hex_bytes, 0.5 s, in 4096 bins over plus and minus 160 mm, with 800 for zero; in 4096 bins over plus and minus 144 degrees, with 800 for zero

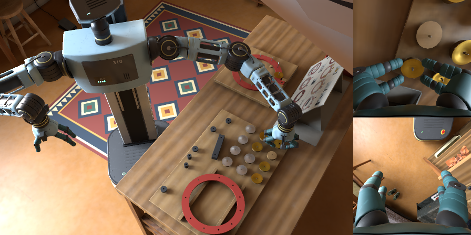R -529 1032 651, 0 100 0, 99 0 15, 112, tips 19 -66 131, 19 66 131, -19 66 131, -19 -66 131. L 342 1235 723, 0 100 0, -97 0 24, 30, tips 19 23 109, 19 -23 109, -19 -23 109, -19 23 109. Base. Camera 1248, -6 81 58, 100 7 0

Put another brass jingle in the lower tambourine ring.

800800800800800800000800800800800800800800800800800800800800803804800800800D3D8007AA7F380084E7F98008557F48007B27F3800800800
